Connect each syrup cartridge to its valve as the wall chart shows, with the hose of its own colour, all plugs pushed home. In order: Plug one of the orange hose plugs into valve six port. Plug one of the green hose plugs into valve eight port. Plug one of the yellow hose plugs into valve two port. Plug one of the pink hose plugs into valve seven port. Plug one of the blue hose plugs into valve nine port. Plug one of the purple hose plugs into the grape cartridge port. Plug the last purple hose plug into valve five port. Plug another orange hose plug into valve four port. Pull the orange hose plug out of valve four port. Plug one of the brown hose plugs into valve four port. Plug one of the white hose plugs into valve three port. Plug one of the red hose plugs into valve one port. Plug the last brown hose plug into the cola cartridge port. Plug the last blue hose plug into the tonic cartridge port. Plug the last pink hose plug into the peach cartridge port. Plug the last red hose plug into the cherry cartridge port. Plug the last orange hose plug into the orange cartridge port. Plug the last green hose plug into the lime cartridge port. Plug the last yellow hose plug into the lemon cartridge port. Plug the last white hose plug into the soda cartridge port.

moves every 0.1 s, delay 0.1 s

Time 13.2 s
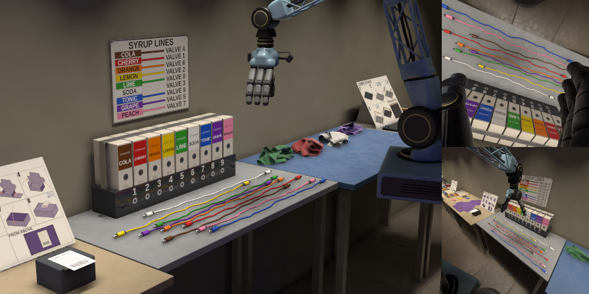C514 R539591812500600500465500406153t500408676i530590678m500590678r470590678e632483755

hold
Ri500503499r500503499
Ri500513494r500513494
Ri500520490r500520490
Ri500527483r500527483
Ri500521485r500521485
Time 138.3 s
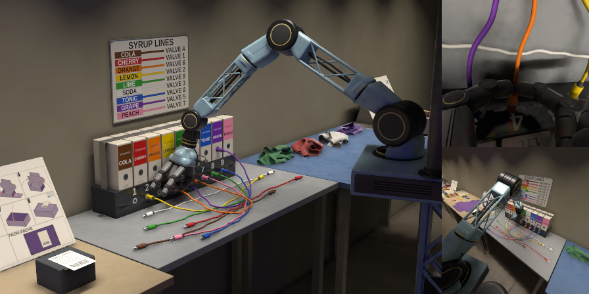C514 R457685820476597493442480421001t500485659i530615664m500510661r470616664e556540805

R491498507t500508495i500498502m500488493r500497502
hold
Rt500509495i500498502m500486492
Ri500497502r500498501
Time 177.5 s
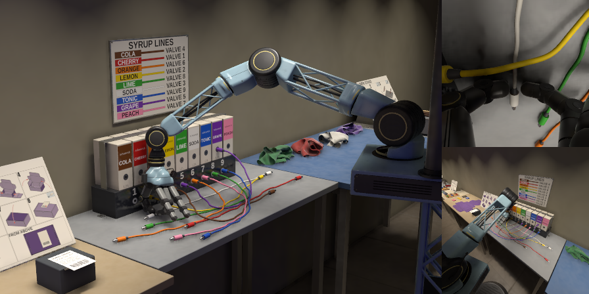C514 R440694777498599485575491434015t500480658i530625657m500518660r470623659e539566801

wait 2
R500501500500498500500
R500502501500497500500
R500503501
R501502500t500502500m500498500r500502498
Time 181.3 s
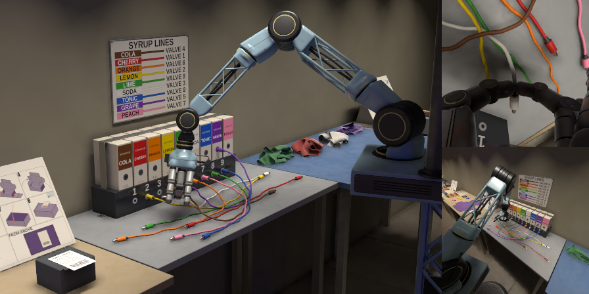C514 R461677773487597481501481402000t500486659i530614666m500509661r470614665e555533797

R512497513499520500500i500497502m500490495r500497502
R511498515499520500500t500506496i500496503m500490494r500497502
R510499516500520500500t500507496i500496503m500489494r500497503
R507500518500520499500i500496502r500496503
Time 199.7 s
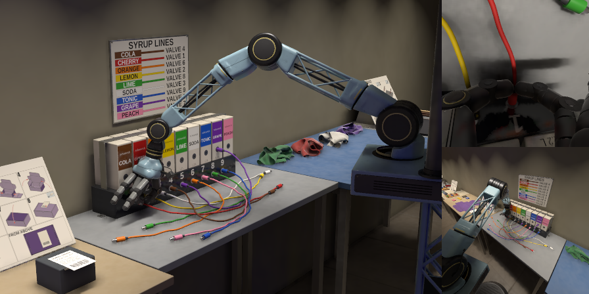C514 R427685782475597493442480421001t500485659i530616664m500509661r470616664e537550783

R493499506
R492498506t500508495i500498501m500488493r500498502
Rt500509495i500498501m500487493r500498502
hold
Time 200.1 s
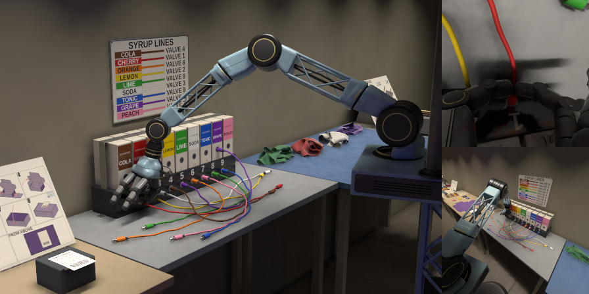C514 R426685783476597493442480421001t500485659i530614665m500509661r470614665e537551783

Rt500510494i500498502m500486492r500497502
hold
R499500501500500500500i500499501m500487492r500499501
R499499501t500504496i500504497m500495495r500505496
R499498501500499501500t500497498i500511492m500505498r500511492
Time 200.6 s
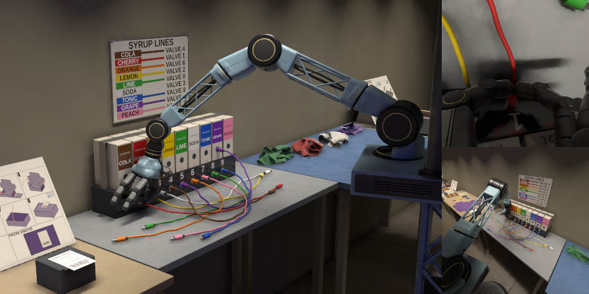C514 R427685783476597493442480421000t500485659i530612667m500509661r470611667e537550783

R499498502t500494499i500512490m500510499r500512490
Rt500494499m500510500
Rt500495500
Rt500495500m500502500r500503497
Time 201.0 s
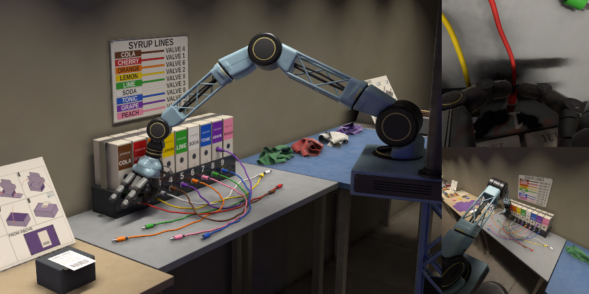C514 R426684783475596493443479421012t500481657i530623658m500517659r470621660e537550783

R501493500m500500501r500503497
R506480497r500503497
R511463491t500501501r500503497
R514447488r500503497
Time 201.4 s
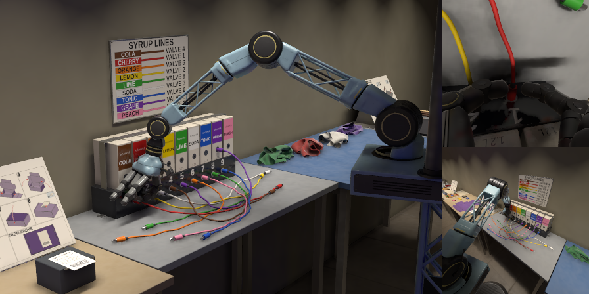C514 R427681782475596493443479421018t500477657i530624657m500519660r470618663e539547783

R519441488500501499500r500503497
R525441492500503499500
R534451502500508498500t500501500r500505496
R546469517500515498500
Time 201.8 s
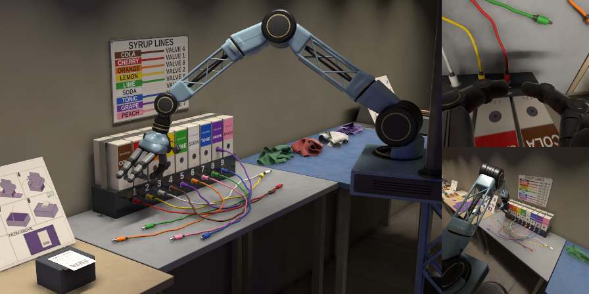C514 R435658778474596494441479422017t500479658i530624657m500519660r470616665e550528779

R554486529501520498500
R557496534501522497500r500505496
R557499534500523497500r500505496
R558501535500523497500
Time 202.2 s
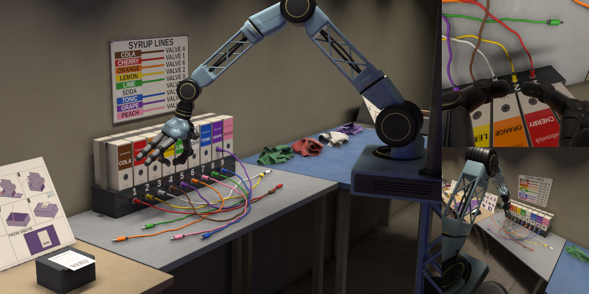C514 R456649788475597501422481440016t500479658i530624657m500519660r470621660e564511775

R558500536501523497500
R557500535501523497500r500502498
R557500534501523497500
R557500536500523497500
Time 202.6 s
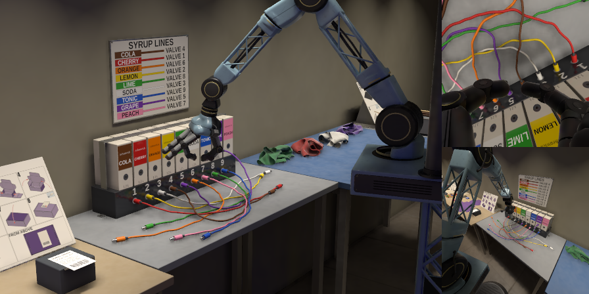C514 R481649803479597509406483469016t500479658i530624657m500519660r470623659e575502771

R557499536500523497500
R557500536500523497500
R557500535500523497500
R557500535500523497500
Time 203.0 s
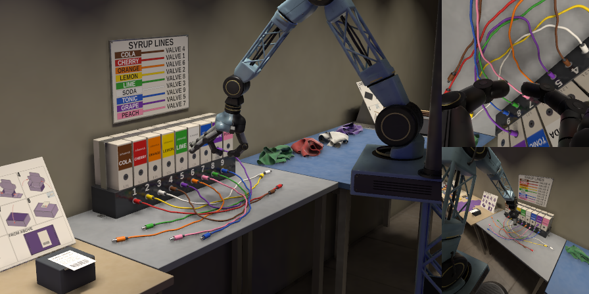C514 R505649818486598515401485503016t500479658i530624657m500519660r470623659e584496769

R557500535500523497500
R557501535499523497500
R554509534499522497500
R547525530499522497500
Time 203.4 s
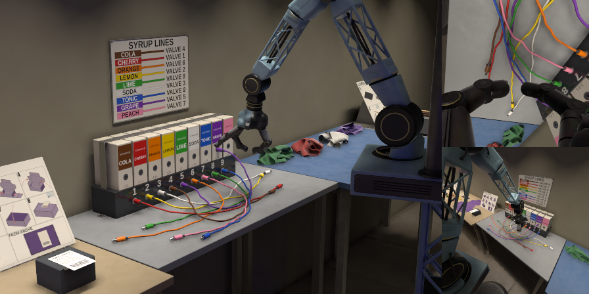C514 R530649832494598517407488536016t500479658i530624657m500519660r470623659e590493770

R536542523499520498500
R523556514500516498500
R514557509500512498500
R508547505500509499500
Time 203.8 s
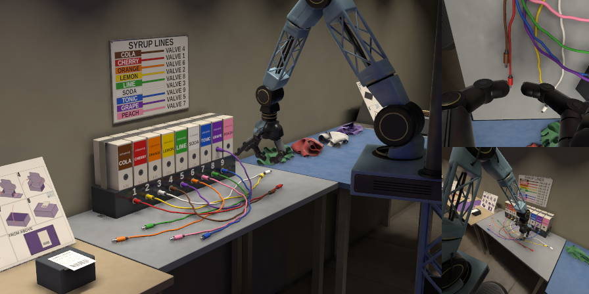C514 R546665842501599516421491561016t500479658i530624657m500519660r470623659e583500780

R505530503501506500500
R503513501
hold
hold
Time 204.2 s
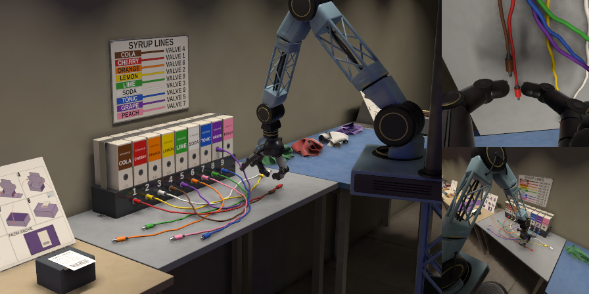C514 R549679844504599516427492568016t500479658i530625656m500519660r470623659e574509786

R500500500
R498505496500499500500
R496515488500497502500i500499501
R494523482500495502500
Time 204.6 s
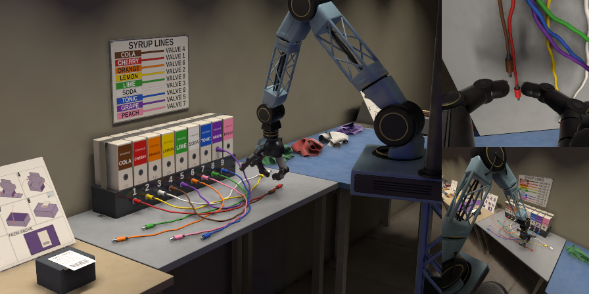C514 R548680843503599517427491568016t500479658i530625656m500519660r470623659e573509785

R493524481500494502500i500500501
R494522484500495502500
R498522492
R501518498
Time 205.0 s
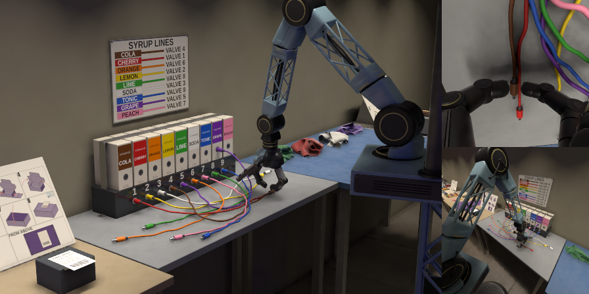C514 R546689836499599517422489562016t500479658i530625657m500519660r470623659e568514788

R503510498
R505502496
R506499495
R506500495
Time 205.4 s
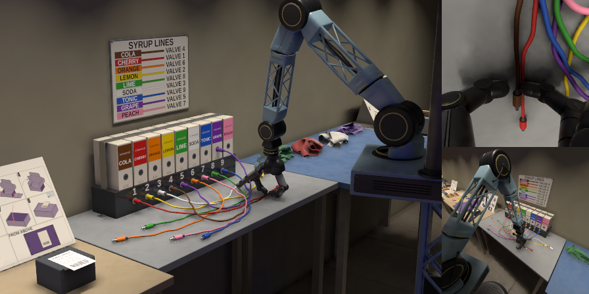C514 R547694835499599517422489562017t500479658i530625656m500519660r470623659e566517790

R506500495
R505499496
hold
hold
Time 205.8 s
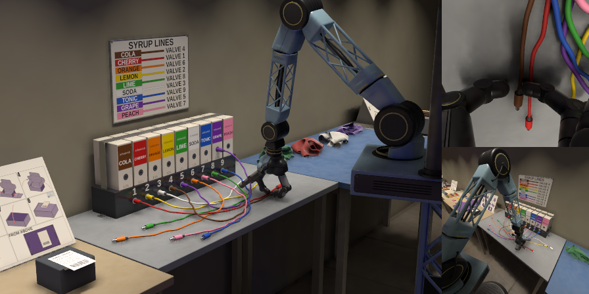C514 R549694833499599517422488562017t500479658i530625657m500519660r470623659e567516789

hold
hold
R499501501
R498502502
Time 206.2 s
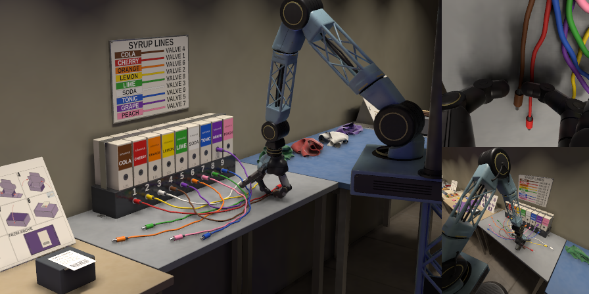C514 R549694833499599517422488562017t500479658i530625657m500519660r470623659e567516789

R497502503501499500500
R498502502
R499501500500500501500t500503500m500497500r500502498
R500501500t500505500m500495500
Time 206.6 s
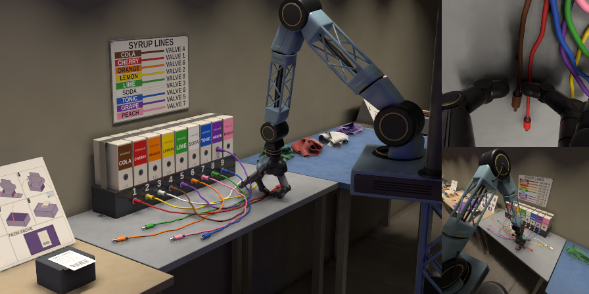C514 R548695834499598517422488561016t500479658i530625657m500518660r470623659e566517789

R500501501500500500500m500495500
R500501500t500504500m500495500
Rt500504500m500495500
Rm500499500
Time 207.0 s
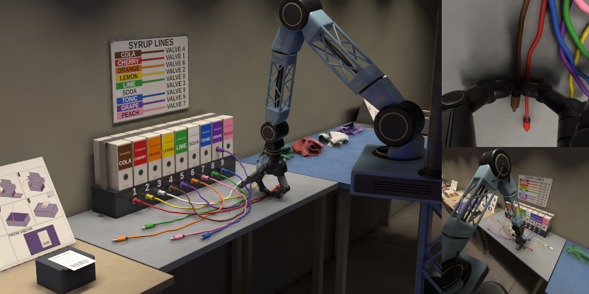C514 R548695834498598517422488561008t500484658i530625657m500515660r470622659e566517790

Rt500504500
Rt500504500
Rt500504500
Rt500504500
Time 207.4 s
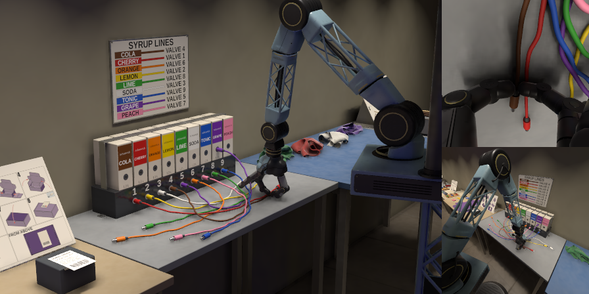C514 R548695834498598517422488561003t500488658i530625657m500514660r470622659e566517790

Rt500504500
Rt500500499m500498499
Rt500501498i500498502m500495498r500500499
Rt500502497i500493506m500494497r500496503
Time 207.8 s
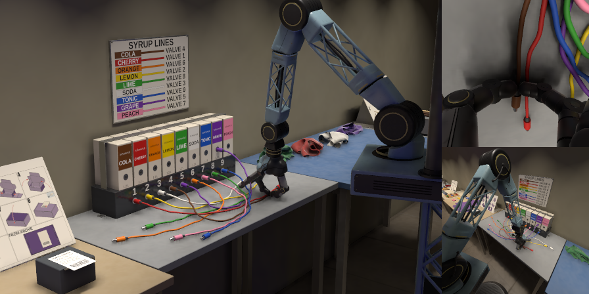C514 R548695834498598517422488561002t500490659i530625657m500515660r470622659e566517790

Rt500503498i500492507r500494505
Ri500492507r500495503
Ri500492506r500497502
hold
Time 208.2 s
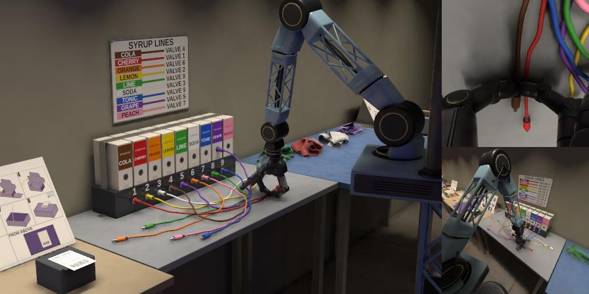C514 R548695834498598517422488561001t500490658i530618663m500514660r470613667e566517790

Ri500495503
Ri500495503r500503498
Ri500494504r500503498
R500494500i500496503r500505496
